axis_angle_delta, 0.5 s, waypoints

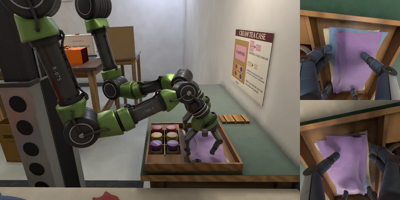R 528 -97 37, 0 -1 -100, -100 5 0, 68, tips 0 -33 145, 12 53 147, -12 52 147. L 532 57 40, 0 -1 -100, 100 3 0, 65, tips 0 33 145, 12 -49 147, -12 -49 147. Base. Camera 407 -751 487, -9 93 -35, 100 8 -5

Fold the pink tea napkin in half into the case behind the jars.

right position: -2.0 0.4 5.8; rotation: 0.02 0.06 1.00 0.5; gripper: 6.9; thumb: 0.0 -0.1 0.0; index: 0.0 0.0 0.0; middle: 0.0 0.0 0.0
left position: -2.5 1.7 6.0; rotation: 0.02 0.34 0.94 0.7; thumb: 0.0 0.0 0.0; index: 0.0 0.0 0.0; middle: 0.0 0.0 0.0
base: 0.0 0.0 0.0
